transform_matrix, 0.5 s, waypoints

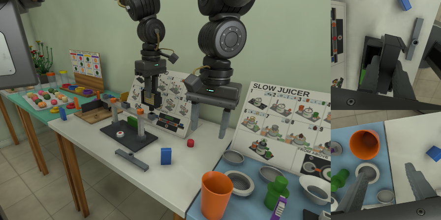R 433 -377 234, 0 0 -100, -32 95 0, 60. L 458 -102 247, 0 0 -100, -99 -17 0, 20. Base. Camera 109 -587 448, 60 69 -41, 76 -64 2
right matrix: -0.947 -0.320 0.003 0.433 -0.320 0.947 -0.003 -0.377 -0.001 -0.004 -1.000 0.234; gripper: 0.060
left matrix: 0.169 -0.986 0.002 0.458 -0.986 -0.169 0.001 -0.102 -0.001 -0.002 -1.000 0.247; gripper: 0.020
base: 0.000 0.000 0.000

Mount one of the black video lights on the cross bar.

right matrix: -0.947 -0.320 0.003 0.433 -0.320 0.947 -0.003 -0.376 -0.002 -0.004 -1.000 0.234
left matrix: 0.169 -0.986 0.000 0.458 -0.986 -0.169 -0.007 -0.102 0.006 0.001 -1.000 0.228; gripper: 0.015
